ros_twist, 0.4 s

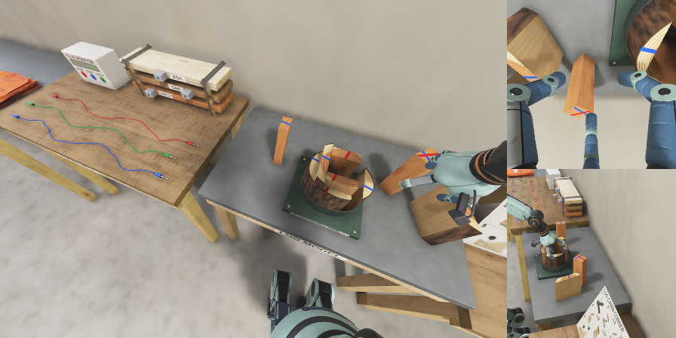R 359 -147 1027, 38 -12 -92, 65 74 17, 76, tips 0 -46 147, 40 23 146, -40 23 147. Base. Camera 47 226 1417, 54 12 -83, 22 -97 0

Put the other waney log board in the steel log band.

twist: {linear: {x: 0.007, y: -0.117, z: 0.000}, angular: {x: -0.15, y: 0.27, z: 0.62}}
gripper: {position: 0.076}
thumb: {thumb_x: 0.000, thumb_y: 0.000, thumb_z: 0.000}
index: {index_x: 0.000, index_y: 0.000, index_z: 0.000}
middle: {middle_x: 0.000, middle_y: 0.000, middle_z: 0.000}
cmd_vel: {linear: {x: 0.000, y: 0.000}, angular: {z: 0.000}}
